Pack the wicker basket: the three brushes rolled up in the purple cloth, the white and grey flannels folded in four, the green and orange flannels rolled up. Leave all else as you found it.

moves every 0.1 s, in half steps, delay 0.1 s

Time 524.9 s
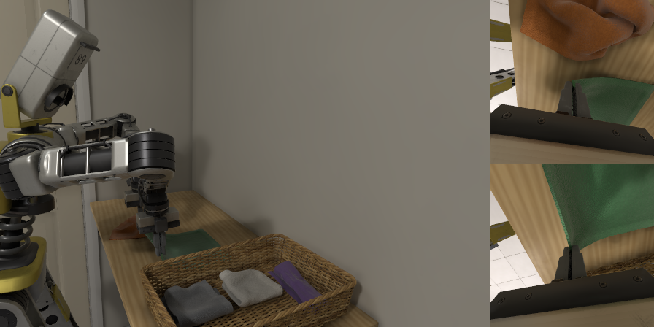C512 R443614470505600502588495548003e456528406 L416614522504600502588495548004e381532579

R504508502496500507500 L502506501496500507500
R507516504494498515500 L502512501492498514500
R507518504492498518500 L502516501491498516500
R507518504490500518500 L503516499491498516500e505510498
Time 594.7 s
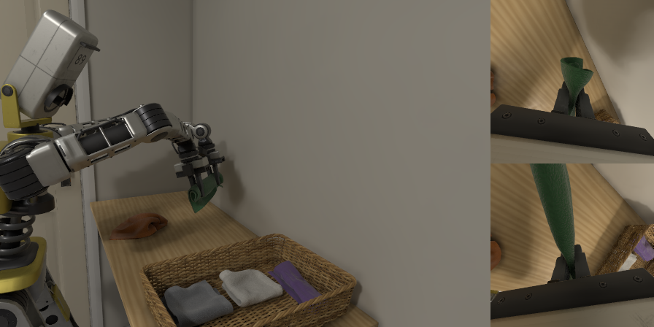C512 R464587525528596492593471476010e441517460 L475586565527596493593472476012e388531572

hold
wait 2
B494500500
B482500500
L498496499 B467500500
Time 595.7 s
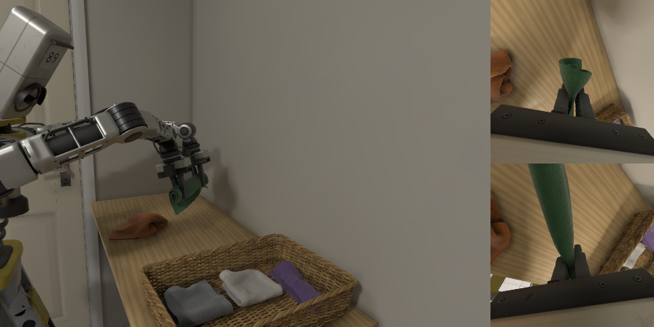C512 R447586517528596492593471476010e424517451 L458586557527596493593472476012e371531564

R500500500 B458500499
B471500500
B487500500
B498500496
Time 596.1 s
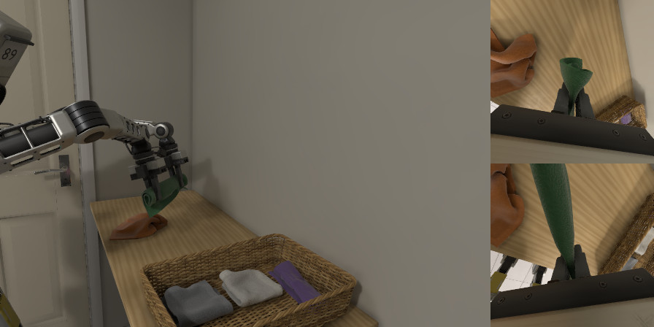C512 R429586508528596492593471476010e407517443 L440585549528596493593471476012e354530556

L504504502 B502500486
B502500474
L499498497 B500500462
R500500496 L502498496 B499500452
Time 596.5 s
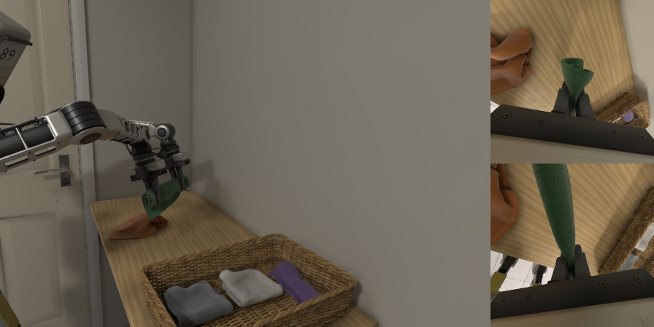C512 R432586504527596491592471472010e406517439 L445586544527596492592472472012e358531554

B499500444
L501500498 B500500436
B500500430
R501500498 B500500426
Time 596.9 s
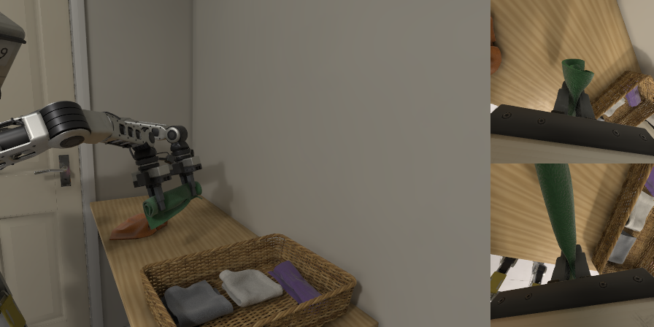C512 R440586483526596487586471457010e404517424 L459586520525596487586472457012e375531545

L501500498 B500500424
Le498496499 B500500423
B500500424
B500500427
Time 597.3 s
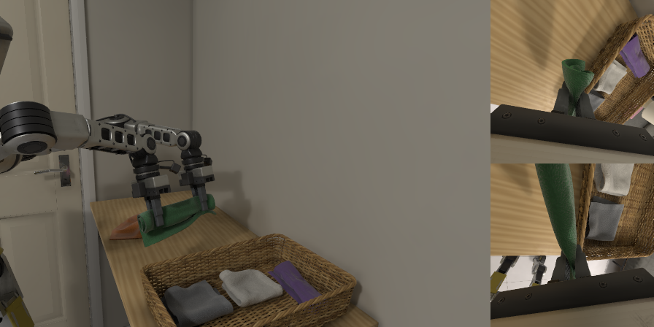C512 R445586453522596481574471439010e396517404 L472586485522596482574472439012e396530528

B500500432
B500500439
L501500503 B500500448
B500500457
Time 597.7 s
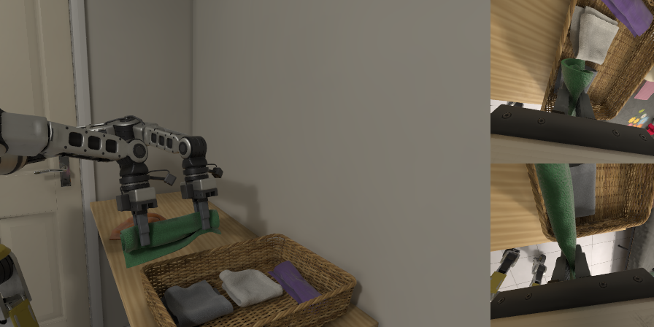C512 R443586426518596477559471425010e385517388 L476586451518596478559472425012e411530510

L500500504 B500500467
R501500503 B500500478
B500500490
L501500503 B506500499
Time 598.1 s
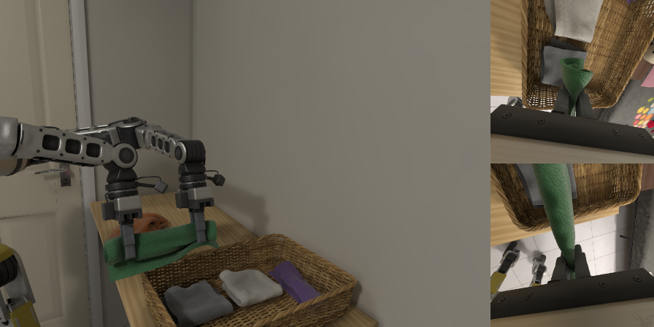C512 R441586413515596475551471419010e379517381 L476586435515596476551472419012e417530500

R499500502 L501500503 B517500501
B531500500
B544500500
B554500500
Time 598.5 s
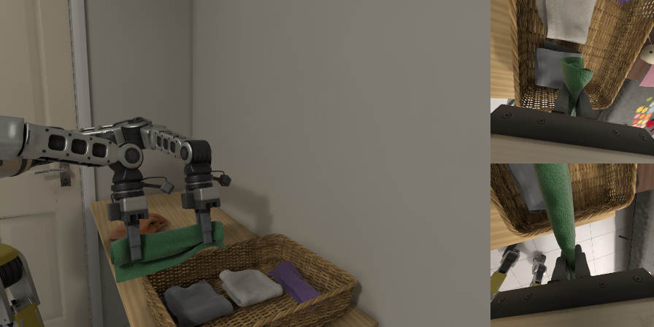C512 R447586411515596475551471419010e385517379 L482586433515596476551471419012e424530497

B559500500
B560500500
B558500500
B552500500
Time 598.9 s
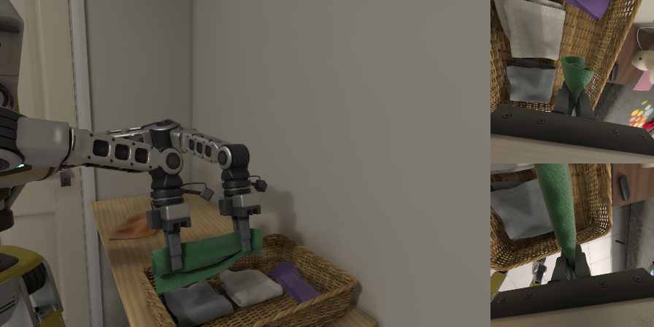C512 R471586403515596475551471419010e409517371 L506586425515596476551472419012e448530490

B542500500
B530500500
B516500500
hold
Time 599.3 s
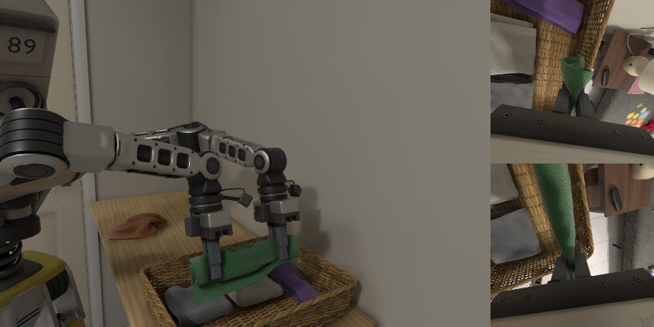C512 R489587397515596475551471419010e427517365 L525586418515596476551472419012e466530484

hold
hold
L502500501
hold
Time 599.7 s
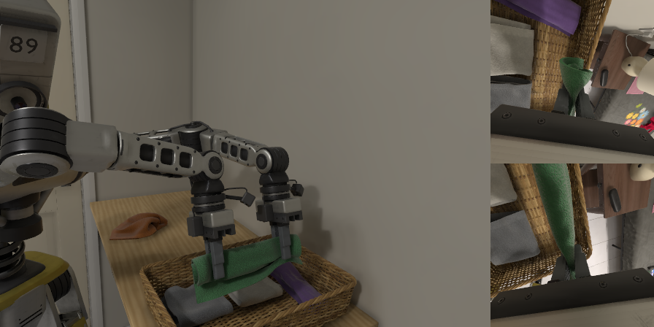C512 R489586397515596475551471419010e428517365 L525586418515596476551471419012e467530483

hold
hold
R500500500500500500500 L500500500500500500500
hold
R498512499 L500512500
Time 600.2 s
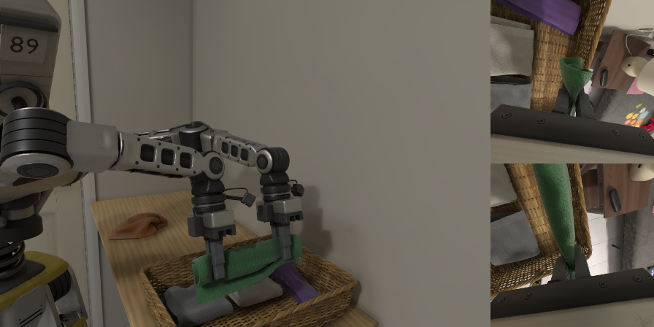C512 R490586397515596475551471419010e428517365 L525586418515596476551472419012e467530483

R499534497 L499534497
R500550496500502500500 L498552495
R498554495 L498556495
R497554496 L498554495
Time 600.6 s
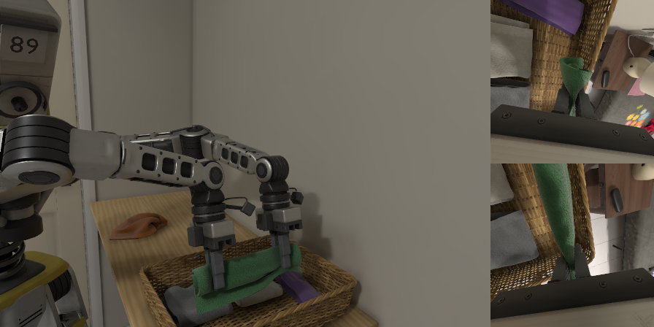C512 R490593396515596475551471419010e429520365 L525592418515596476551472419012e467533483

R497554496501502498500 L498552495499504497500
R499554497 L498552495e503524495
R498552495500502500500 L499554497e502524492
R500546496 L499548497e499518493
